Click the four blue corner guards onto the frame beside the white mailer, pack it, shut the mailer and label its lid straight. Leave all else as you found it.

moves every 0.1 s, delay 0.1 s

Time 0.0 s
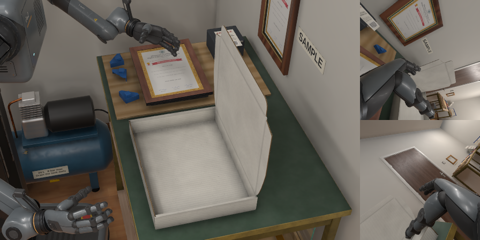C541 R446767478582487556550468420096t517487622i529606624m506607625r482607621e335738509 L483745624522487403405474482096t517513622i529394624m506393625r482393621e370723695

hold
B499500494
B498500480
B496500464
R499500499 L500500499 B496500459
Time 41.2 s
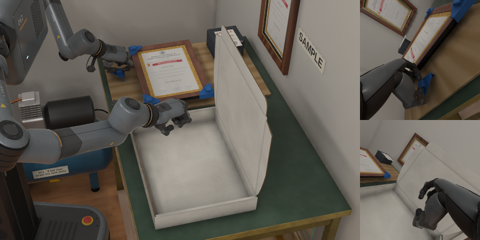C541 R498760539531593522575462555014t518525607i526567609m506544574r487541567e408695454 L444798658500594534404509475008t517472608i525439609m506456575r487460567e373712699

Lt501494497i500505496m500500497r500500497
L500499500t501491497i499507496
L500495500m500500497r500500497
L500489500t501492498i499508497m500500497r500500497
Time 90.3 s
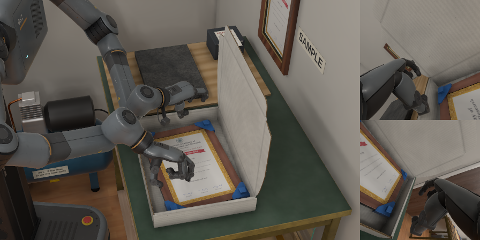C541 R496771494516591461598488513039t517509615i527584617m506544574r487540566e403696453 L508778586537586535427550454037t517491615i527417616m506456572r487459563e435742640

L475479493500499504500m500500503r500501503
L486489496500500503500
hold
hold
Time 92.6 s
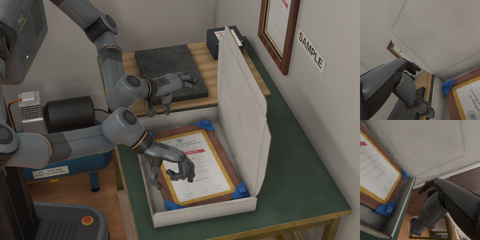C541 R496771494516591461598488513056t516500621i528597624m506549600r487538584e403696453 L501772584534588535425547454096t517513622i529394623m506392625r482393621e435742640

Ri501506499m500548515r495564526
Rt501496499m500527501r497537505
Rm500512500r499515498
Rm500505500
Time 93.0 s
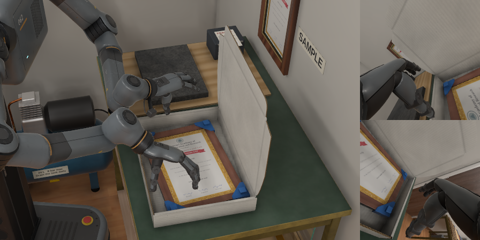C541 R496771494516591461598488513096t517488622i529604624m506604624r483602622e403696453 L501772584534588535425547454096t517513622i529394623m506392625r482393621e435742640

hold
Rr500502499
hold
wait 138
R503497500503500500500t500506502i500499501m500499500r500498500 L502492498499501499500t500496502i500503501m500502500r500501500
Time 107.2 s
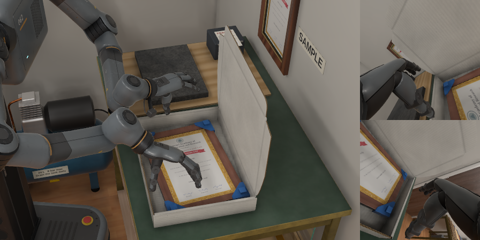C541 R496771494516591461598488513096t517487622i529605624m506607625r482607621e403696453 L501772584534588535425547454096t517513622i529394623m506392625r482393621e435742640

R508495498506499499500t500513502i499494501m500493500r501492500 L506483496498503497500t500486502i499511501m500507500r501507500
R515491496511497499500t500518502i499489501m500488500r501487500 L510472493498505495500t500482502i499515501m500512500r501512500
R519488495515496498500i499487500m500488500r501487500 L514463490498507493500i499512500m500511500r501512500
R522486494517496497500t499509500i499490500m500488500r501487500 L517457488498508491500t500490500i499511500m500511500r501512500e516485505
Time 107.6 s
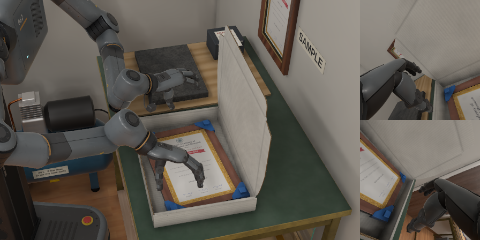C541 R501768493518595474598485514078t517502624i528595625m506598625r483597621e401693452 L505763581540586530425550457077t517498624i528407625m506402625r483403621e438739641

R522487494518497497500t499510500i499490500m500488500r501487500 L517456489498509490500t500490500i499512500m500512500r501512500e517483506
R522486494518498496500t500505500i499489500m500488500r501488500 L517454489499509490500t500494500i499506500m500512500r501512500e516483505
R521487495518498495500m500494500r500495500 L518454489499509489500t500496500i500505500m500511500r500505500e515483504
R520488494518499494500t500502500i500496500m500495500r500497500 L518455490501508488500t500497500i500503500m500505500r500505500e515482504
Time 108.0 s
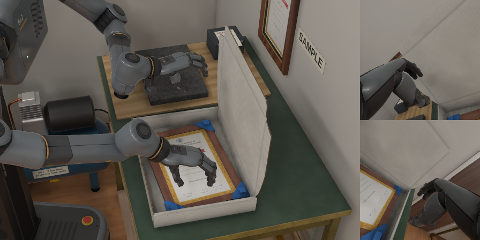C541 R511763492524597501596476513055t517511624i527582625m506583625r484581621e401691451 L513743576556580522428560466054t517488624i527418625m506416625r484417621e445732643

R520488494518499494500i500499500m500496500 L518455491503508487500t500500499i500502500m500500499e515481504
R519490495518500494500m500497500 L518456491504508486500t500493499i500505499m500501499e514480505
R519490495518501493500t500499500i500499500m500499500r500499500 L518458492505507485500t500501500i500501500m500501500e513480504
R518490496517502492500t500504499i500496499m500498499 L516464494507506485500t500494500i500504500m500503500e512481504
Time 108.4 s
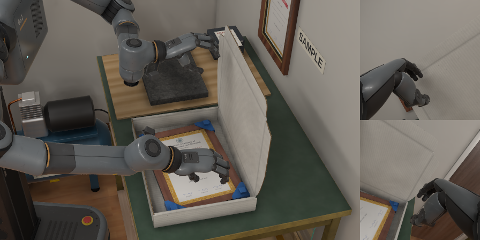C541 R520758490532591527594465505050t517512624i527580625m506579625r484580621e401697452 L522722572573566518438575477047t517484623i526423624m506419624r485421621e452723645

R517491496517503492500t500501500i500499500m500499500 L514470495507504486500t500502500i500498500m500501500e510483503
R517492495517504493500t500504500i500498500m500499500 L511478497506503490500t500501500
R517491495517504493500t500500499i500502500m500501500 L507487498504502494500
R517492496516505492500t500500499
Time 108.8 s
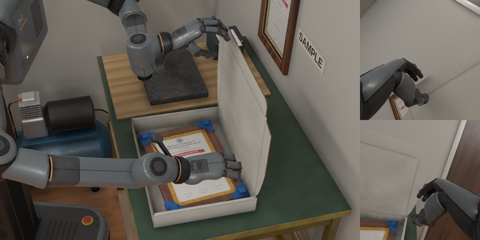C541 R528753489543577548589456490046t517515624i526577625m506578625r485579621e402709456 L528710570585550519452587489047t517485623i526422624m506421624r485421621e455717645

R517492497516506492500t500499500 L500499501500500499500
R516492497516507492500
R515492497515508492500
R515494497515509492500 L500500500
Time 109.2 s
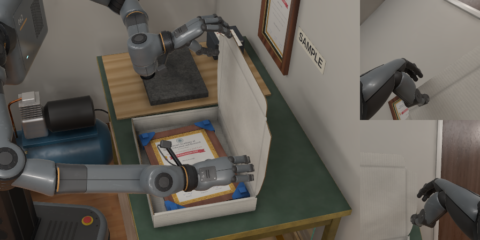C541 R536749488556557560582450471048t517514624i526579624m506579624r485579621e403724464 L528709570586548519453588489048t517485624i526421624m506421624r485421621e455717646

R515493498515509493500
R515494499514509493500
R513494499512510494500
R509496500509508496500
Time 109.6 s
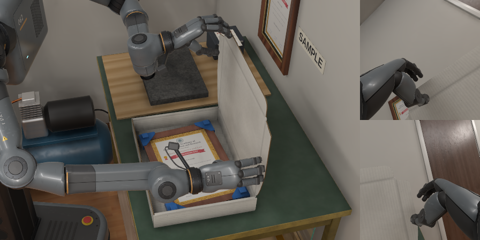C541 R544745487570537561571451449048t517514624i526579624m506579624r485579621e406737477 L528709570586548519453588489048t517485624i526421624m506421624r485421621e455717645

R506497500506505497500
R503498500
hold
hold
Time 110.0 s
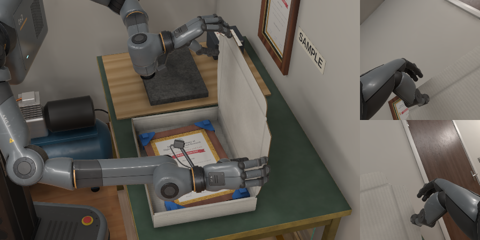C541 R546744487575530559565452441048t517514624i526579624m506579624r485579621e407741483 L528709570586548519453588489048t517485624i526421624m506421624r485421621e455717645

L506501502
L513502505
L518506507501500500500
L520510506
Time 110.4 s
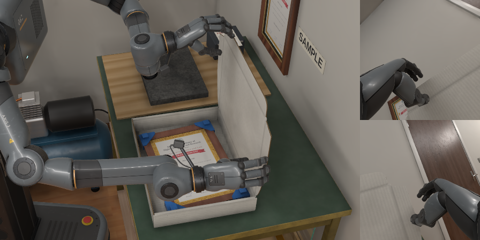C541 R546743487575530559565452441048t517514624i526579624m506579624r485579621e407741483 L532710571586548519453588489048t517485624i526421624m506421624r485421621e455717646

L515514504
L508516502500501499500e499501501
L502515501500501496500e499501501
L499512500501500493500
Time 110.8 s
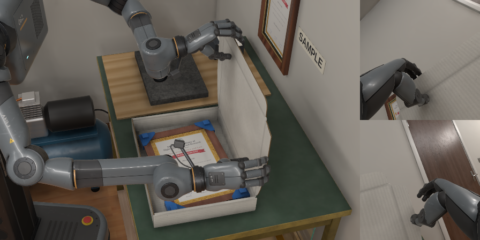C541 R546744487575530559565452441048t517514624i526579624m506579624r485579621e407741483 L538716572586547519454588490048t517485624i526421624m506421624r485421621e455717646

L497510499502500490500
L496508499503500486500
L495507499504500485500
L495507499504500485500i499505500
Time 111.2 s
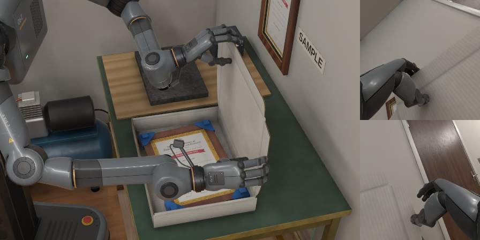C541 R546743487575530559565452441048t517514624i526579624m506579624r485579621e407740483 L536718572593530520471595493049t517485623i527417624m506421624r484420621e454719645

L496508499504500484500t500499500i500502500r500501500
L497509499504500483500t500495500i500504500m500501500
L497510500504499482500t501491499i499507500m500502500
L497510499505499482500t501487499i499510500m500504500r500502499
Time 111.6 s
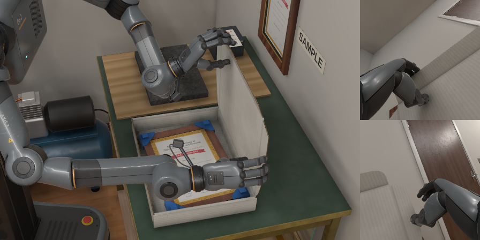C541 R545743487575530559565452441048t517514624i526579624m506579624r485579621e407741483 L533720571598507520493600498048t517483623i527415624m506421624r484418622e454720642

L496512499505499482500t501489499i499509500m500503500
L495514499504499483500t501493499i499508500m500502500r500502499
L494518499503500487500t501500500i500506500m500501500r500501500
L495521499502500492500t500505501i500505500m500500499
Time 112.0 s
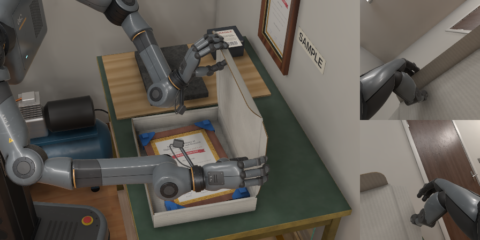C541 R545743487575530559565452441048t517514624i526579624m506579624r485579621e407740483 L531722571596482521517598503039t517474622i527415624m506422624r484417621e453723636

L497524499501499496500t499511501i499507500m500500501r500504500
L500524500501499499500i499509501m500502500r501506500
L502521501i499511500r501508500
L503516501i499511500m500507498r501510499
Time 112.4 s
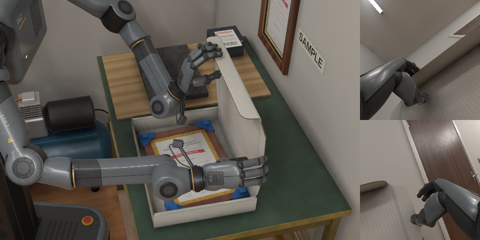C541 R545743487575530559565452441048t517514624i526579624m506579624r485579621e407741483 L529729570595476520523597505052t517484623i527415625m506415626r484415621e451726631

L503511501i499512500m500509498r501510499
Li499512500m500510498r501510499
L502503500i499512499m500510498r501510499
L501497500i499512499e504496502
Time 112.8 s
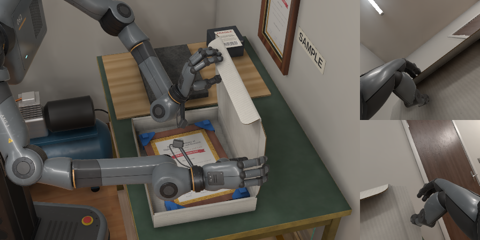C541 R545743487575530559565452441048t517514624i526579624m506579624r485579621e407741483 L529731571595476520523597505050t516485623i527418625m506418625r484419621e451726631

L501487500i499511499m500509498
L500479500i499509499
L498479500m500504499
L496483500i500503499r500501499
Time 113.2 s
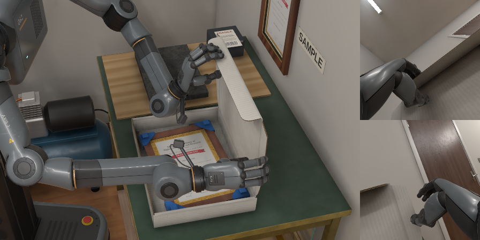C541 R546744487575530559565452441048t517514624i526579624m506579624r485579621e407741483 L529724570595477520522597505042t516485623i526427624m506426623r485426621e453722635

L490489498i500500499m500498501r500499499
L483495497i500498500m500495501r500495500
L473498497498501501500i500496500m500495501r500495501e491512509
L467499500495501502500i500496501m500496501r500496501e484521513
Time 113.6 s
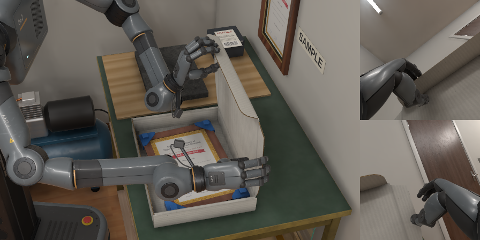C541 R546743487575530559565452441048t517514624i526579624m506579624r485579621e407740483 L523721569595478520522597505043t516485623i526427624m506424624r485424620e452724639

L468499506491503503500i500496501e482522515
L474500512487504505500i500496500e481521516
L481503517485505507500i500497500e477522516
L486505519484505507500e476520516
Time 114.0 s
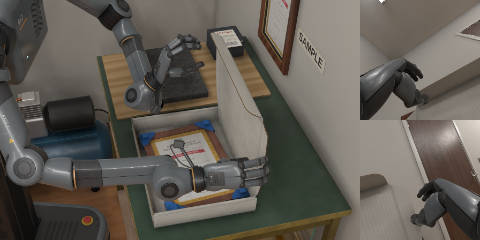C541 R546743487575530559565452441048t517514624i526579624m506579624r485579621e407741482 L510721573598488518514598488047t516485623i526422624m506421625r485421621e443733646

L490506520484505507500e475519515
L493507520484505507500e476516515
R500500500 L496508521484506507500
L498509522484506507500
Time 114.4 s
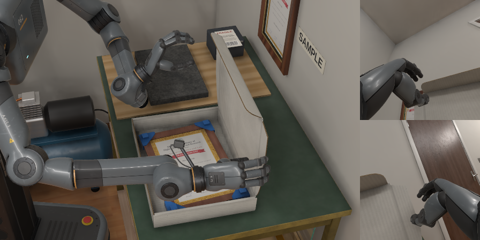C541 R546743487575530559565452441048t517514624i526579624m506579624r485579621e407740482 L506724581599503510501593464047t516485623i526421625m506421625r485421621e433740653

L502511523484505507500
L505512524484505507500
L508513524484505507500
L510515525484505507500
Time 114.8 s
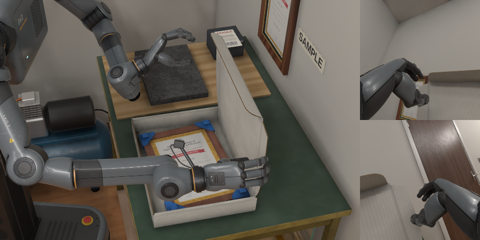C541 R546744487575530559565452441048t517514624i526579624m506579624r485579621e407740482 L508730591599516499487581442047t516485623i526421625m506421625r485421621e426741661

L513516526484505508500
L516516526484505508500
L519517526485505507500e492493518
L520517525486505507500e494492517
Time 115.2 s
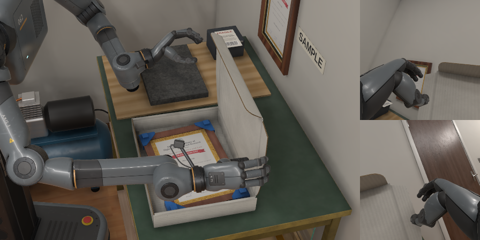C541 R546743487575530559565452441048t517514624i526579624m506579624r485579621e407740482 L514737602596526486473562426047t516485623i526421625m506421625r485421621e421739669

L516514519489504505500e495494512
L511509512493502503500
L505504506
hold
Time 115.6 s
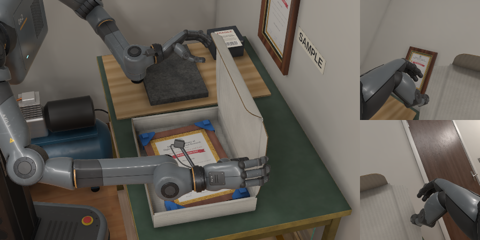C541 R546743487575530559565452441048t517514624i526579624m506579624r485579621e407740483 L520743609593529477465548420047t516485623i526421625m506421625r485421621e419738673

hold
hold
R506501504501500499500 L505500497499500500500
R511502507502500498500 L512499495499500499500
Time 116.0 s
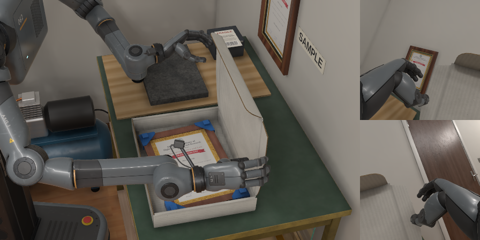C541 R547744487575529559565452441048t517514624i526579624m506579624r485579621e408740483 L521743609593529477465548419047t516485623i526421625m506421625r485421621e420738672

R515502513502500498500 L517500491499500498500
R516502517501500498500 L519500487499500498500
R510501518 L515500485
R501500517501501499500 L508500485500500499500
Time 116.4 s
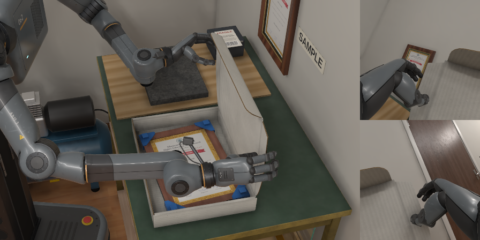C541 R553745494576526560564452440048t517514624i526579624m506579624r485579621e414741490 L529743604594526477467548419047t516485623i526421625m506421625r485421621e425739666

R496500516503503497500 L502500485499498496500
R494501514504504494500 L499501486499495493500
R493503511503507493500 L498502487500493492500
R494504511501509493500t500499500i500498500m500501500r500501500 L497503487502492493500t500501500i500502500m500499499r500499500e509504477
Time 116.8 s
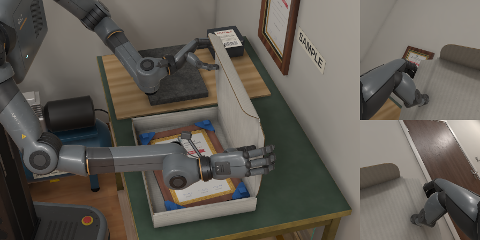C541 R551745498582517555556450433051t517515624i527584624m506579624r485579621e412748502 L529743599597518484477549416050t516485623i527415624m506421625r485421621e428742657

R494504512498509493500i499495501 L496503486505492495500i499506501m500499500
R495504513495509493500i499491501 L496503486507491496500t500502501i499510501
R495504513493509492500t500501500i499494501r500499500 L497503486510492496500t500499500i499506501r500501500
R496505514491509492500t500505500i499490501m500499500r500498500 L498503485512493496500t500496500i499509501m500501500r500502500
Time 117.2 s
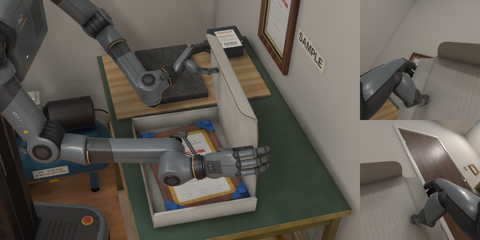C541 R548746499590510542540443428056t517514624i528594624m506580624r484580621e411751516 L528744598599511499493556418057t517486624i528406624m506420625r484420621e431743649

R497504515490508492500t500503500i499489501r500499500 L498503484512493497500t500497500r500501500
R497505512490508492500t500497500i499490501m500502500r500503500 L498503488512492497500t500503500i499510501m500498500r500497500
R497506509490508493500t500493500m500504500r500505500e502499510 L498504490513491498500t500507500m500496500r499494500
R498506508490509494500t500493500m500504500e501500506 L500505492512491499500m500496500
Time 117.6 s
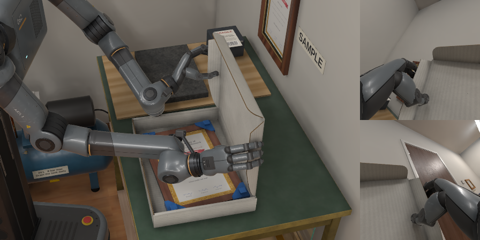C541 R546747502595504530524430432055t517514624i528590624m506581624r484582621e412751523 L526745593599505512506569428056t517487623i528410624m506419625r484419621e434743640

R498505509491509495500i499492501e501500504 L500505492511492499500i499508501
R498504509491508496500i499492501r500501500e501499503 L500505491511492500500i499509500
R498504508491507497500i499491501e501499502 L500503491509493501500i499509500
R499503508493504498500i499489500e501500501 L500502493506495502500i499510500
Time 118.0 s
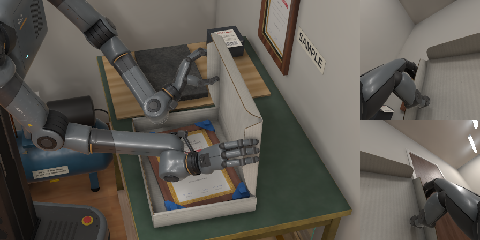C541 R545748504599501517511421439061t517510624i528590625m506584624r484584621e412750525 L526746591597501525514578440060t517490623i527410624m506416625r484416621e436742633

R500501503496502499500i499487500e500500497 L499501498504498501500i499512500
R501500497i499486500 L497501504i499513500
R499501489i499485500 L493501510i499514500e490507513
R495502483i499487499 L489501514i499512500e485510518
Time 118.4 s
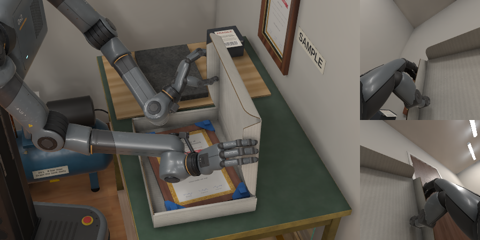C541 R545748501599500515509420441057t517510624i527582625m506584624r484584621e412751522 L524746593596501526515580442057t517490623i527417625m506416625r484416621e434743635

R486501479499499500500 L481501515501500501500i499508500e481511520
R478501477498498499500i500497500 L475500512501499502500i500503500e478511519
R472504478497496499500i500501500 L475496511501497506500i500501500e476511517
R470506479496492500500i500503501 L479491512502495511500t500497500i500503500m500503500r500503500e476510515
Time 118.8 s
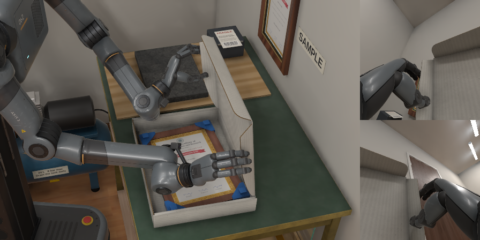C541 R536750492598501519511418444053t517509624i526575624m506584624r484584621e404754515 L515746599596506528511581443053t517490623i526424625m506416625r484416621e424748643

R473509481496488501500i501506500 L489486516503493518500t500494500i500501500m500505500r500505500e481507514
R477512482496486504500i501507500 L499483519503492524500i500499500m500505500
R481512484496486507500 L504482520503492527500t500499500m500501500r500504500
R484510486497487508500i500503500 L505482519503494529500t500495500i500501500m500501500r500503500
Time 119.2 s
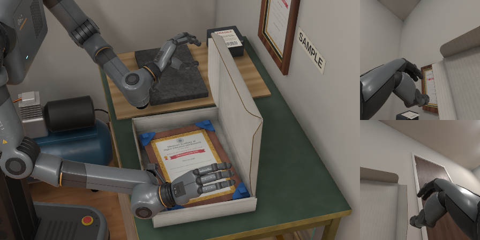C541 R525755485592509537527416453057t517509624i527582624m506584624r484584621e394753497 L513740607585536538489584447046t517485623i526425625m506421625r485421621e418750648

R488507490498491507500 L505483518502496530500t500498500i500498500m500502500r500502500
R492504494499495506500 L506483517501498529500t500496500i500501500e507497496
L507483516500501529500t500501500i500498500e511495496
R500500500500499501500 L508483516500505530500t500501500e513495495
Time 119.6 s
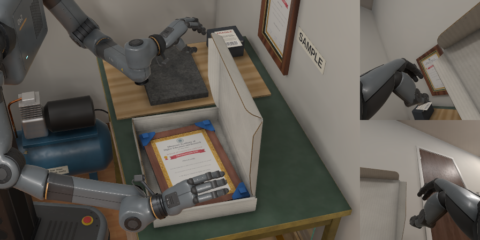C541 R521757483587517546538418457058t517509624i527584624m506584624r484584621e389750489 L514734614560569541454571447042t517483623i526425625m506423625r485423621e421749647

L508484515499508529500t500501500e515494494
L508485513497511527500e518492495
L509485511496514525500
L509485509496518523500
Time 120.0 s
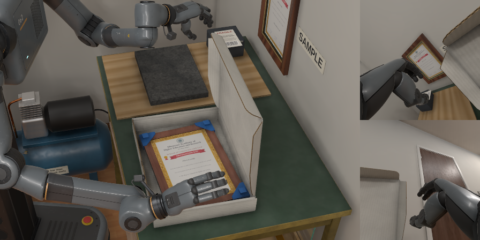C541 R521757483587517546539418457058t517509624i527584624m506584624r484584621e389750489 L517728620532590530421543456044t517484623i526423625m506423625r485423621e428746645

R500500500 L510487507495521520500
L510488506493523517500
L510490503493525513500
L510491500492527509500
